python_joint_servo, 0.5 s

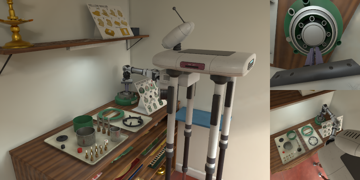R joints 55 95 -90 57 -86 92 -122, 836 -295 970, 1 1 -100, 83 56 1, 6. Torso joints 665. Base. Camera -401 1225 1613, 57 -76 -31, -80 -59 -2
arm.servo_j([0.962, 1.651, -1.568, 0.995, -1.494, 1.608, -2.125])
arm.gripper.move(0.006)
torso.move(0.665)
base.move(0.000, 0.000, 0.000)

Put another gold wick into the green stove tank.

arm.servo_j([0.965, 1.665, -1.560, 1.001, -1.485, 1.622, -2.121])
arm.gripper.move(0.020)
